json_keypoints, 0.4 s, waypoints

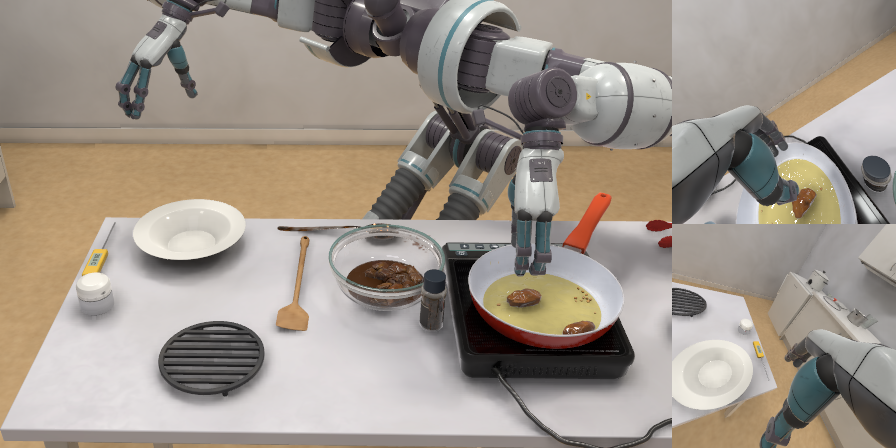R 600 -218 261, 0 0 -100, 100 0 0, 119, tips 21 -14 152, 30 130 154, 6 130 155. L 443 579 196, 0 -1 -100, -71 -70 1, 55, tips 22 -20 153, 30 -96 155, 6 -94 154. Camera 1394 1133 930, -58 -61 -54, -72 69 0
{"right": {"points": [599.6, -218.5, 380.9, 530.2, -218.2, 260.8, 669.2, -218.0, 261.0], "thumb": [21.3, -13.6, 151.9], "index": [29.9, 129.6, 153.6], "middle": [5.8, 130.2, 154.5]}, "left": {"points": [442.6, 580.5, 316.4, 416.0, 552.6, 196.8, 469.2, 605.0, 196.1], "thumb": [21.7, -20.0, 153.3], "index": [29.7, -95.8, 155.0], "middle": [5.9, -94.4, 154.5]}}

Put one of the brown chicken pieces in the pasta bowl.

{"right": {"points": [600.0, -218.1, 381.2, 530.5, -218.1, 261.2, 669.5, -218.1, 261.2], "thumb": [21.2, -13.5, 151.9]}, "left": {"points": [411.1, 583.7, 265.9, 386.4, 542.9, 150.2, 420.9, 604.9, 143.0], "thumb": [21.6, -21.7, 153.3], "index": [29.7, -93.7, 155.0], "middle": [5.9, -94.3, 154.5]}}
